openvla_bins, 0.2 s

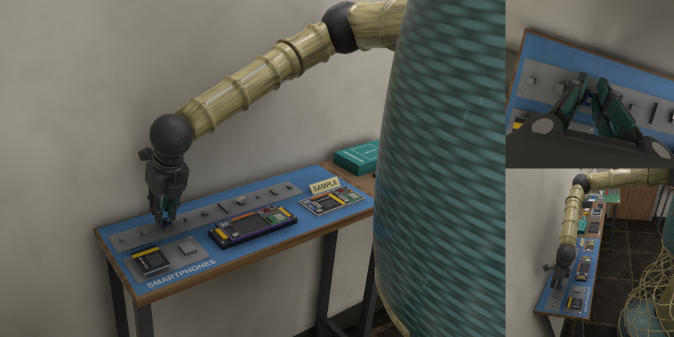R -209 97 1093, -20 71 68, 83 -24 50, 19. Camera 636, 2 -89 -46

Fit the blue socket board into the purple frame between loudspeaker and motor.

129 119 123 128 126 127 33
